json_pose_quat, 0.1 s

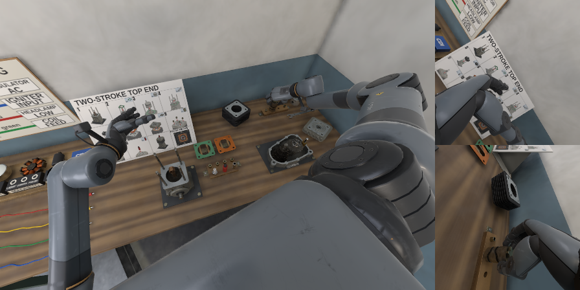R 553 -624 73, 36 -32 -88, 66 75 -1, 33, tips 17 20 123, 26 69 125, 6 70 125, -13 40 67. L 549 0 295, 37 -92 -10, -83 -38 40, 96, tips 17 13 122, 29 -106 123, 6 -107 125, -18 -107 121. Base. Camera 112 -34 678, 48 -27 -83, -48 -88 0
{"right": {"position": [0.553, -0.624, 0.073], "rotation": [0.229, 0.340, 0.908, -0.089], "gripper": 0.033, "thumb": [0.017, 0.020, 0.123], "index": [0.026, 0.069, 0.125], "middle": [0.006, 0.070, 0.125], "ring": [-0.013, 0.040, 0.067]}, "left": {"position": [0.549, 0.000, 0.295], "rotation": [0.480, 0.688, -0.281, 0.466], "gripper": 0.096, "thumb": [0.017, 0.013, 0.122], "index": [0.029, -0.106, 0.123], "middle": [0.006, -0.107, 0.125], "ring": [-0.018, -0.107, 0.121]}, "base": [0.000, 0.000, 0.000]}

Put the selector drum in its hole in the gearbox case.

{"right": {"position": [0.553, -0.625, 0.074], "gripper": 0.014, "thumb": [0.019, 0.043, 0.118], "index": [0.025, 0.061, 0.122], "middle": [0.006, 0.059, 0.121], "ring": [-0.013, 0.040, 0.064]}}
